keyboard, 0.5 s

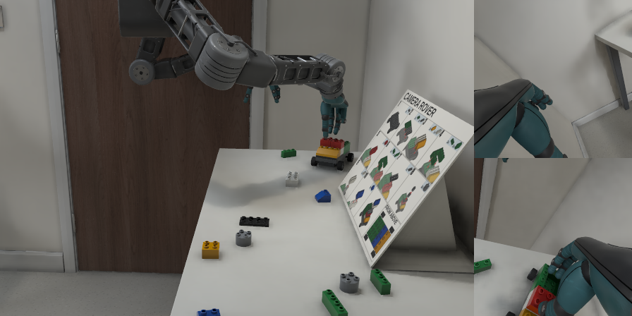R 282 351 1454, -1 100 -1, 49 1 87, 47, tips 15 16 124, 24 78 125, 6 78 125, -10 40 66. L 96 329 1856, 1 100 0, -100 1 -6, 96, tips 15 12 123, 21 -106 124, 4 -106 125, -13 -107 122. Base. Camera 449, 0 29 96, 100 -1 0

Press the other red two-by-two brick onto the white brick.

R> d5 f8 w12 x1
